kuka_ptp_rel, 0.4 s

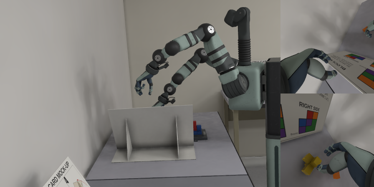R joints 122 -18 45 77 28 -5 -15, 533 151 114, -1 -1 -100, 85 52 -2, 41, tips 13 13 105, 20 66 105, 6 66 105, -8 34 55. L joints 158 -3 -57 102 -53 -24 -8, 468 403 334, -1 -1 -100, -100 -1 1, 35, tips 13 -16 104, 20 -63 105, 5 -63 105, -8 -34 55. Torso joints 701. Base. Camera -262 1930 655, 44 -88 -19, -90 -43 -8

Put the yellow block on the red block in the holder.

R: PTP_REL {A1 -2.66, A2 0.81, A3 2.09, A4 -0.81, A5 2.47, A6 1.76, A7 -2.45}
R: GRIP(40.7)
L: PTP_REL {A1 -0.16, A2 0.18, A3 -0.01, A4 0.00, A5 0.03, A6 0.16, A7 -0.15}
SET_torso({t1 1.0})
